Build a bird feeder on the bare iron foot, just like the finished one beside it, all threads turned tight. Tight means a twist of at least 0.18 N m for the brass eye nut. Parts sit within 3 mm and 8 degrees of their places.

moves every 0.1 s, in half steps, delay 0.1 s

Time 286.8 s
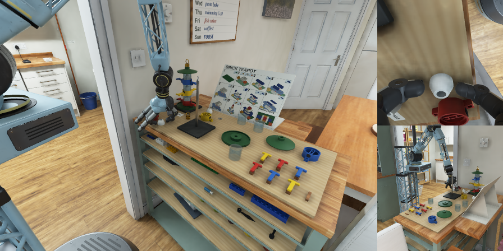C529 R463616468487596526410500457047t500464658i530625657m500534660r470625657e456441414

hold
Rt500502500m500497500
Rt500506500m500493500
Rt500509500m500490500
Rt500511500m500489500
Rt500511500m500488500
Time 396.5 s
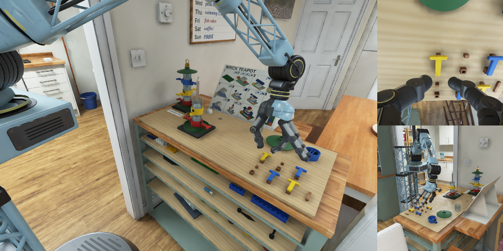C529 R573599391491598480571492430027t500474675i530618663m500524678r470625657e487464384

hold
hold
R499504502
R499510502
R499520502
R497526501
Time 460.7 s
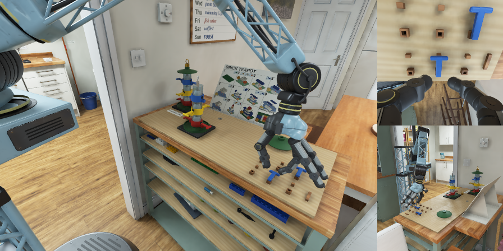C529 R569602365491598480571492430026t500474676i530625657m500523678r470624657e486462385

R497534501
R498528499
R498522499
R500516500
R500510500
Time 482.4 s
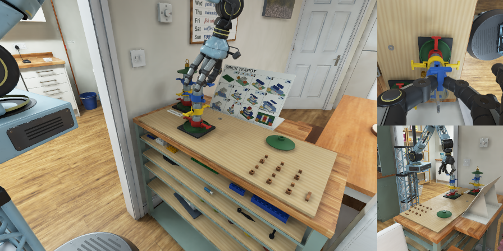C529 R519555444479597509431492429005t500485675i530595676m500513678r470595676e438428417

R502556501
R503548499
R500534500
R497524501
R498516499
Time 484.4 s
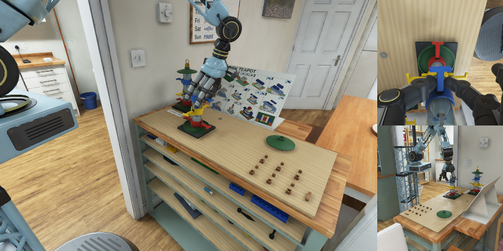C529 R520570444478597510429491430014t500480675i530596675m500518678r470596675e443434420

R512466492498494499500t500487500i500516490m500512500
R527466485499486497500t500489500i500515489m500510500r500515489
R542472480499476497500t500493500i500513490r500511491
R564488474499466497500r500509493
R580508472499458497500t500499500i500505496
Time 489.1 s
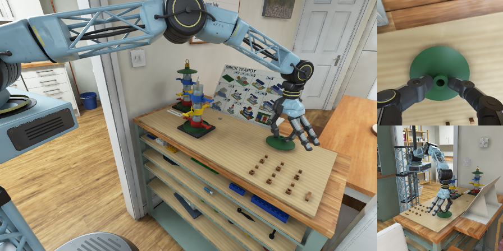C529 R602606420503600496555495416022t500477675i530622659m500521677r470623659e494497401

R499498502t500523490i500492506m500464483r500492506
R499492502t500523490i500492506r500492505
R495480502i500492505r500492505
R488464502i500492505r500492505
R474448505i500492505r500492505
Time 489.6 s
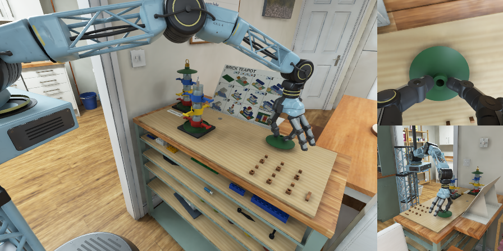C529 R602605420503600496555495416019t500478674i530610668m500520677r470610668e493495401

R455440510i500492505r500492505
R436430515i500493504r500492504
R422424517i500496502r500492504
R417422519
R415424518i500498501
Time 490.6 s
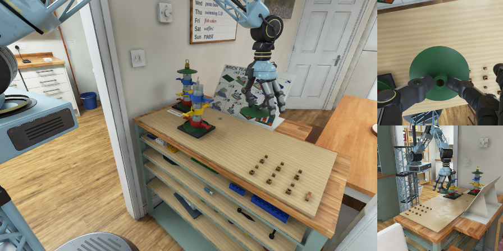C529 R567570428504600496554494416019t500478674i530597676m500520677r470595676e465446408

R416424521e429428489
R417422519
R415424518
R415424520
R417424521
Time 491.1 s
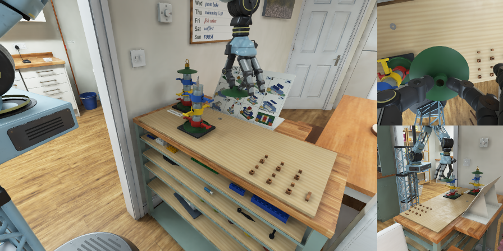C529 R546551433504600496555494416019t500478674i530597676m500520677r470595676e445427406

R424430517
R436440515
R454458512
R473474509
R488488502
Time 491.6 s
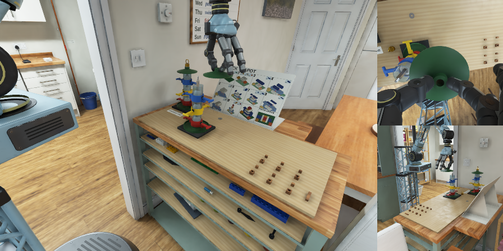C529 R527534437504600496555494416019t500478674i530597676m500520677r470595676e427415401

R496494500
R499496502501500503500
R499498502
hold
hold
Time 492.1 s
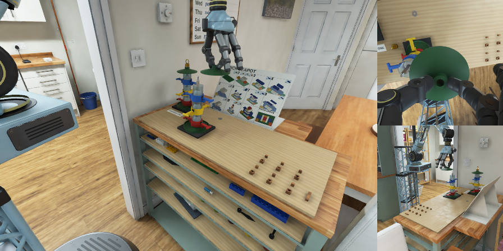C529 R526533437503600496555495416019t500478674i530597676m500520677r470595676e427414401

R491500507
R483500517
R469502531
R457504543
R448506550503500499500
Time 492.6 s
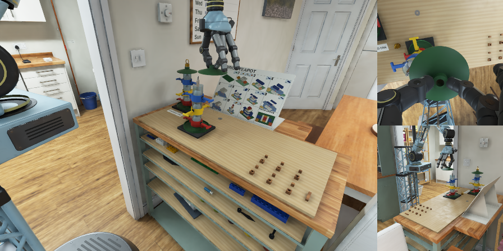C529 R522533440503600496555495416019t500478674i530597676m500520677r470595676e425414401

R447506552
R455510542
R465516534502500501500
R479524520
R493528508
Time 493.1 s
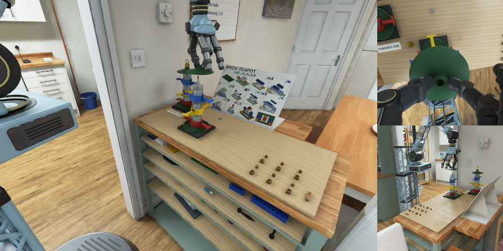C529 R510537453503600498555496416019t500478674i530597676m500520677r470595676e419413404

R499530502
R500530500
R498528499
R498524499
R500522500
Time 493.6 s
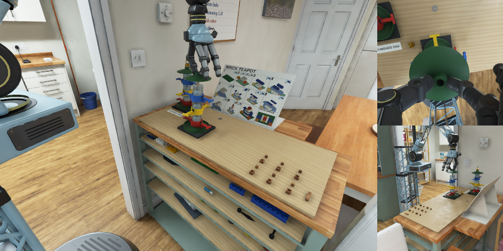C529 R509544453503600498555497416019t500478674i530597676m500520677r470595676e422415407

R500518500
R500514500
R500510500
hold
hold
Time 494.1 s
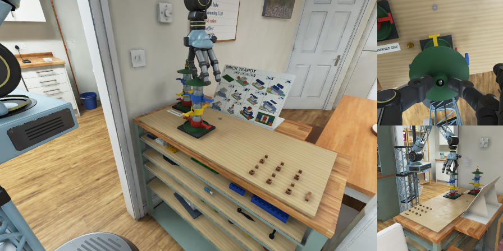C529 R509548453503600498555497416019t500478674i530597676m500520677r470595676e423416408

hold
R500502500499500502500
R502504501496500505500
R502504501495500507500
R502502501495500507500
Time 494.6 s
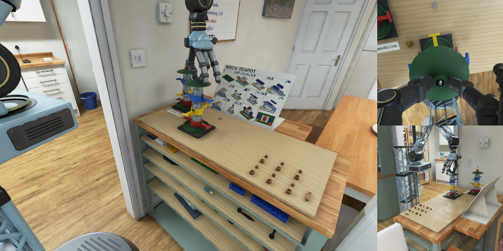C529 R510549453501600496555496416019t500478674i530597676m500520677r470595676e424416409

R503502499496500505500
R502504501498500506500
R500504500
R498506499500500500500
R496508499502500494500
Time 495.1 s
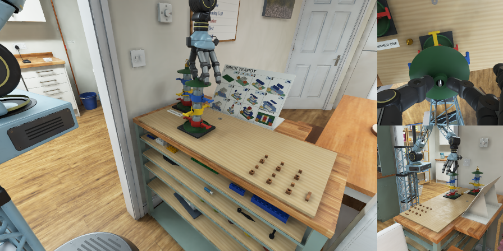C529 R510549453497600494555497416019t500478674i530597676m500520677r470595676e426418410

R496510499506500491500
R496510499505500493500
R498512499504500495500
hold
hold
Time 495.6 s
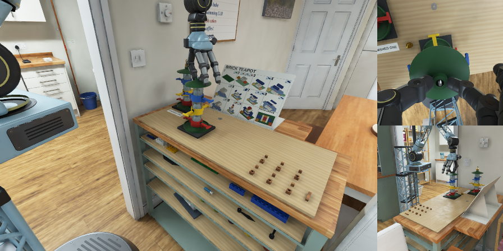C529 R509549453503600497554496416019t500477674i530597676m500520677r470595676e423416408

hold
hold
R500508500500498500500
R498506499501498496500
R498504499502500494500
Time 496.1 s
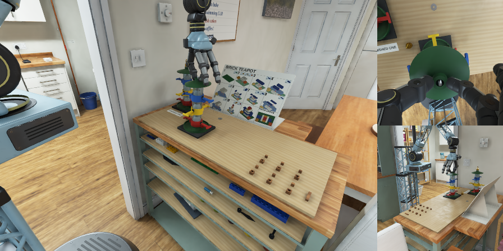C529 R509549453504600497555495417019t500477675i530597676m500520677r470595676e423416408

R498500499502500494500
R500498500502500494500
R500496500
R499496497501500496500
R500498500
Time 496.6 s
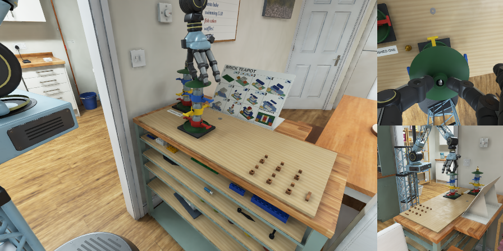C529 R509549453509600498554494416019t500477674i530597676m500520677r470595676e420414407

R500500500
R500502500
R500504500501500503500
R500504500
R502506501500500506500
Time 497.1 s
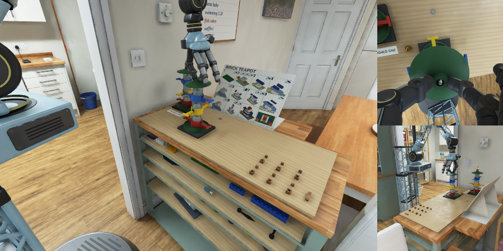C529 R509550453509600499554495416019t500478674i530597676m500520677r470595676e420414407

R502504501499500508500
R502504501497500507500
R502504501498500506500
R500502500
hold
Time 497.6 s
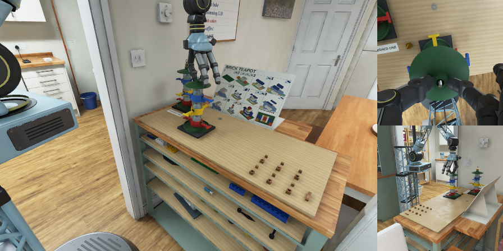C529 R509551453503600498555496416019t500478674i530597676m500520677r470595676e423416409

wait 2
Rt500512496m500481493
Rt500499500m500499500
Rm500501500
R500502500
Rt500499500
Rm500500499
Rt500495500i500502499m500504500r500502499
Rt500491500i500514492m500508500r500515492
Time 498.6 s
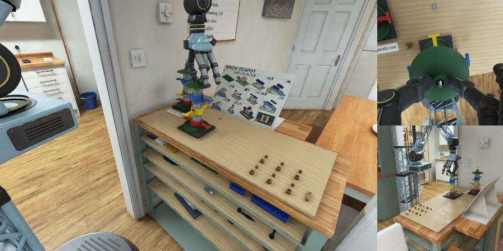C529 R509551453503600498555496416025t500475675i530597676m500523677r470595676e423416409

Rt500490501i500520487m500508501r500517491
Rt500494501i500519487m500505501r500516490
Rt500499501i500513490r500515489
Ri500509493r500512490
R500498500r500509493
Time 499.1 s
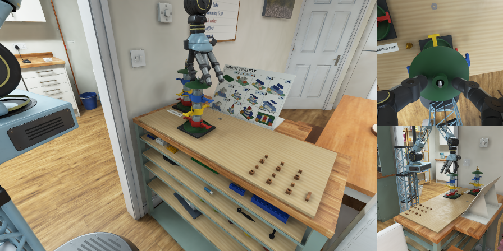C529 R509551453503600498555496416041t500466676i530619662m500531678r470615665e423416409

R500494500i500503497r500505496
R500484500
R500474500i500501499
R498468499i500505496
R498464499i500505496
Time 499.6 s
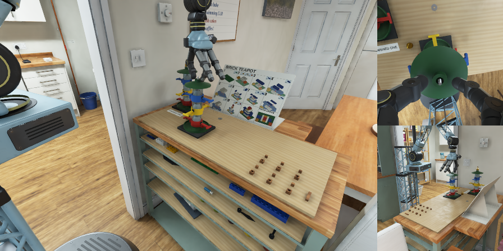C529 R510547453503600498555496416040t500467676i530621660m500531678r470624657e422415407

R500468500i500502498
R500476500
R500486500
Ri500502498
Ri500503497
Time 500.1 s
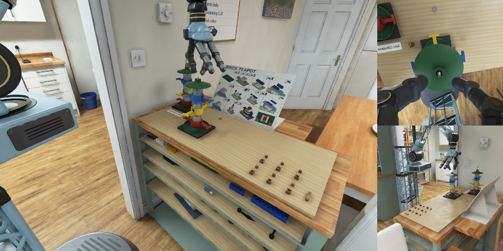C529 R509541453503600498555496416040t500467676i530622659m500531678r470624657e420413405

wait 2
Rt500497501m500503501
Rt500484505m500517504
Rt500461505m500538504
Rt500447500m500545501
Rt500455496m500542496
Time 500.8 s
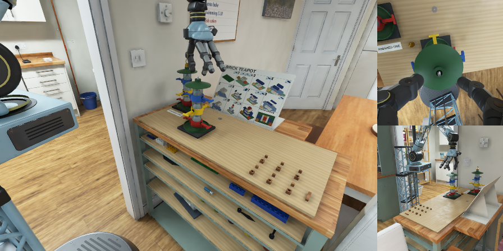C529 R509541453503600498555496416090t500444682i530622659m500557683r470624657e420413405

Rt500473494
Rt500488495
hold
hold
R508506507t500502499i500503498m500497499
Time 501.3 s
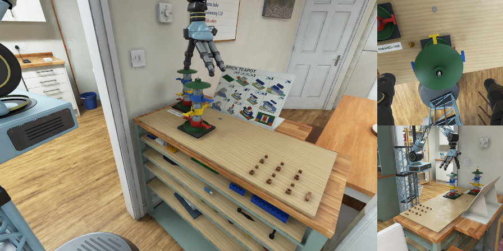C529 R509541453503600498555496416152t500409676i530622659m500590679r470624657e420413405

R518514516t500506500m500494500
R536528529t500509500m500491499
R549540539502500501500t500510500m500490500
R561554548502494501500t500510500m500490500
R566562550501488503500t500508500m500490500
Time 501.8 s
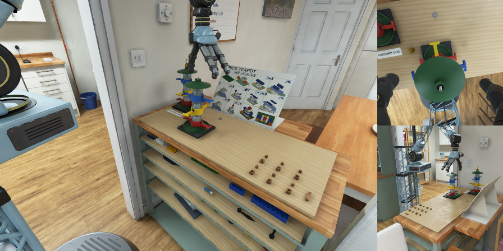C529 R516546458503600498555497416139t500417676i530624657m500579678r470624657e426419411

R564572549499482502500t500507500m500490500
R560580545499478502500t500506499m500489499e576574537
R552588542501478503500t500506499m500489499
R549592539502480501500t500507500m500489500
R545596537503482499500t500508500m500489500
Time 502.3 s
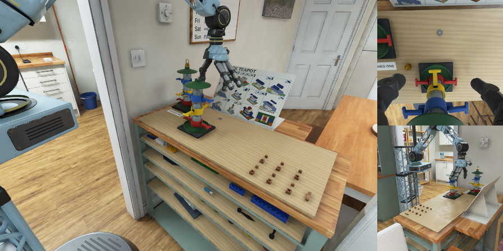C529 R531565470500600497567498426112t500428676i530625657m500563678r470624657e445437422

R541598538503482499500t500509500m500489500
R541598538504482500500t500509500m500489499
R542598536504484500500t500509500m500489493
R538590534503486499500t500509500m500489488
R531576530503488497500t500509500m500489485
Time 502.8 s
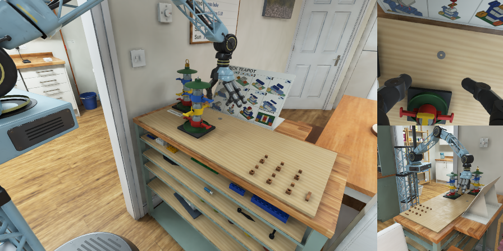C529 R542590480499600498578500437083t500440676i530625657m500546676r470624657e459459430

R523554522503490497500t500509500m500490489
R516534513503492499500t500509496m500490494
R509516506t500510490m500490498
Rt500511486m500494500
Rt500511486m500496500
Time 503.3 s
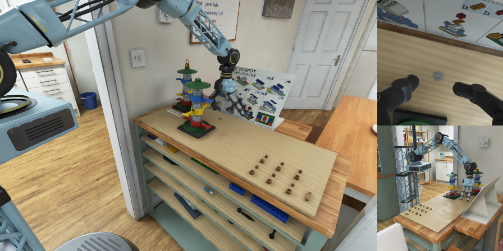C529 R548603485499600499583500444052t500454672i530625657m500529660r470624657e466472432

Rt500510490
Rt500508495
Rt500507499
Rt500506501
Rt500500502
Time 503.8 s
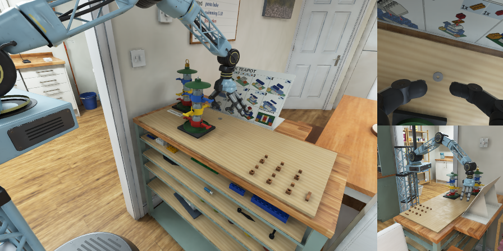C529 R548603485500600500583500444032t500470657i530625657m500525660r470624657e465472432

Rt500503500
hold
R498502499
R496506499
R493516497
R490528494
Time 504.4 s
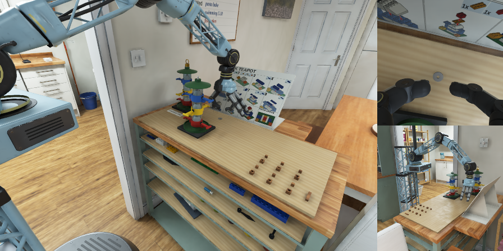C529 R548603485500600500583500444029t500473658i530625657m500525660r470624657e465472432

R488538491
R490540494
R491538494
R494532498
R499526497
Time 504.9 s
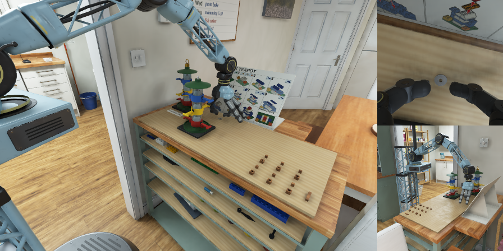C529 R545612483500600500583500444028t500473658i530625657m500525660r470624657e466475433

R501518498
R500510500
hold
R500502500
hold
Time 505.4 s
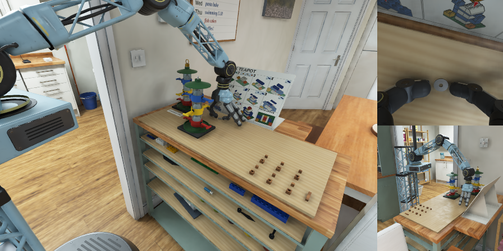C529 R545616483500600500583500444028t500473658i530625657m500525660r470624657e467477434

hold
Rt500501500m500498500
Rt500504500m500495500
hold
R500502500t500504500m500495500
Rt500504500m500495500
Rm500495500
R501502498t500504500m500495500
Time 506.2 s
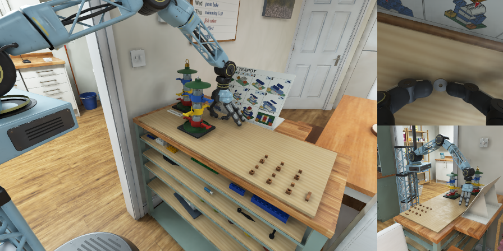C529 R545616483500600500583500444018t500477658i530625657m500518660r470624657e467477434

Rt500504500m500495500
Rt500500499m500499500
Rt500501499i500497503m500497498r500498502
Rt500502498i500493506m500495497r500494505
R501500498t500504499i500493506r500492506
R501496498i500492506r500492506
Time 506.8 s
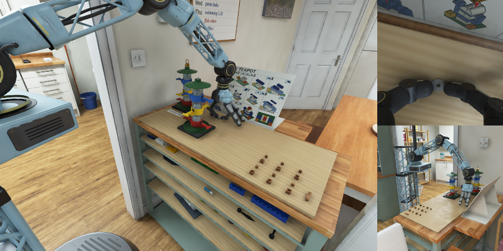C529 R545616483500600500583500444015t500477658i530621660m500515660r470621660e467477434

R500490500i500492506m500495498r500492506
R497480501500498500500t500504498i500492506r500492506
R496464500500494500500i500492505r500492505
R492444499500484500500i500492505r500492505
R486420499499472502500i500492505r500492505
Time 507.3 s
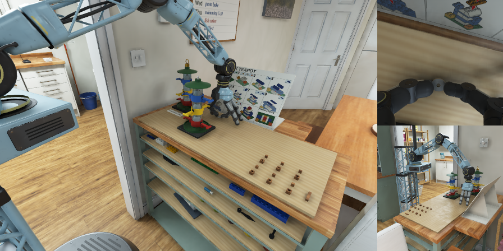C529 R545612483500600500584500445014t500478658i530611668m500515660r470610668e466474433

R480404496497460501500i500492504r500492504
R477394497497452501500
R473388498497446501500
R475386499497444501500
R474386496497444503500
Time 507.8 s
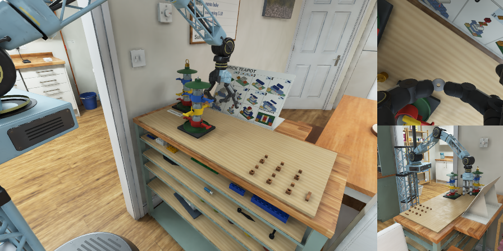C529 R539585482500600499599499484014t500478658i530600673m500516660r470600673e458452425

R472388493495444502500
R468392487497444501500e472432452
R463396474500444500500
R461404457501444503500
R454418443503442503500
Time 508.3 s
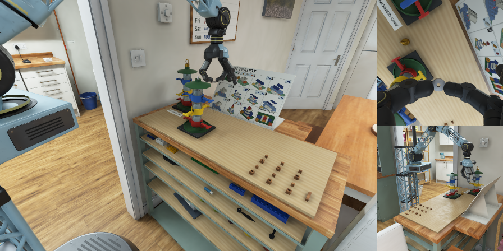C529 R531557478502600498594499534014t500478658i530600673m500516660r470600673e449434412

R447432434502440505500
R438442424501438503500
R436452423499438502500
R439466431499444502500
R449480443499454504500
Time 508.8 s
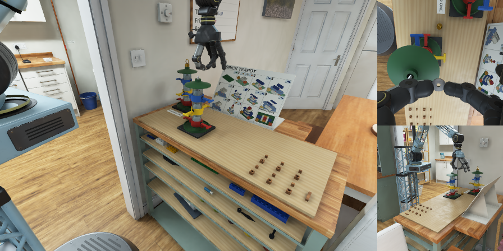C529 R518542462501600500567499574014t500478658i530600673m500516660r470600673e440419395

R465496458499468504500
R480504475499482502500
R493510491499492502500
R498508499
hold
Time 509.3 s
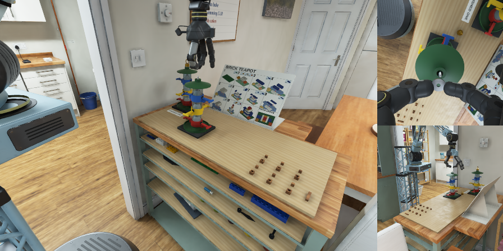C529 R510541453500600500545500589014t500478658i530600673m500516660r470600673e434413387

R500502500
hold
hold
R502508501498500499500
R501516503
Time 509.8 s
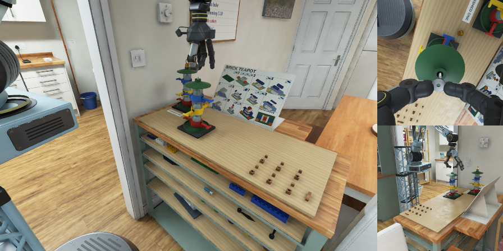C529 R510541453500600500545500589014t500478658i530600673m500516660r470600673e434413387

R501526503496500500500
R502532501
R502528501
R502518501
R500512500
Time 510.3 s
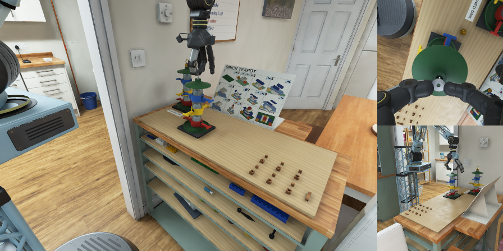C529 R510548453500600498545502589014t500478658i530600673m500516660r470600673e438416390

R500512500
R500514500
R500512500
R500508500
hold
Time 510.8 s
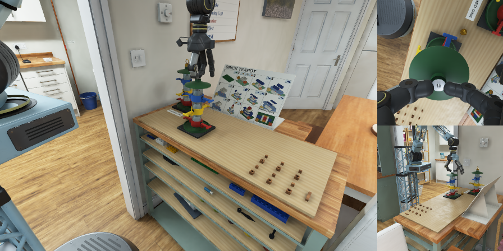C529 R510551453500600498545502589015t500478658i530600673m500516660r470600673e439417391

hold
R500500500
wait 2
Rt500502499m500497499
Rt500499500m500499500
Rm500501500
hold
